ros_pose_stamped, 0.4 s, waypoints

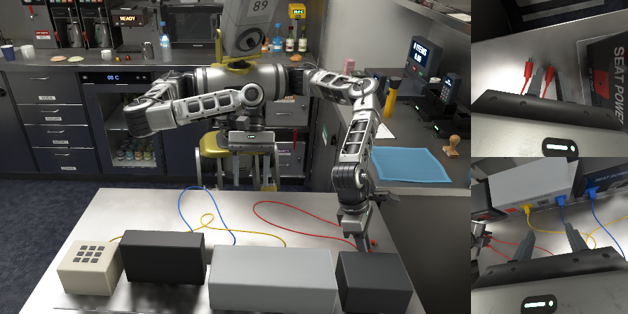R 501 -39 176, 55 -11 -83, -19 -98 -1, 60. L 608 234 16, 20 28 -94, 81 -59 0, 26. Base. Camera 1204 -165 676, -85 11 -52, 13 99 -1
right_pose: {position: {x: 0.5011, y: -0.0387, z: 0.1762}, orientation: {x: 0.951, y: -0.094, z: 0.293, w: 0.026}}
right_gripper: {position: 0.0597}
left_pose: {position: {x: 0.6076, y: 0.2338, z: 0.0161}, orientation: {x: -0.878, y: -0.447, z: -0.155, w: 0.079}}
left_gripper: {position: 0.0257}
base: {forward: 0.0000, left: 0.0000, turn_left: 0.000}

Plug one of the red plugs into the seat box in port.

right_pose: {position: {x: 0.5012, y: -0.0385, z: 0.1763}, orientation: {x: 0.950, y: -0.091, z: 0.299, w: 0.027}}
left_pose: {position: {x: 0.6075, y: 0.2344, z: 0.0166}, orientation: {x: -0.880, y: -0.443, z: -0.155, w: 0.076}}
left_gripper: {position: 0.0000}
base: {forward: -0.0001, left: 0.0001, turn_left: 0.000}
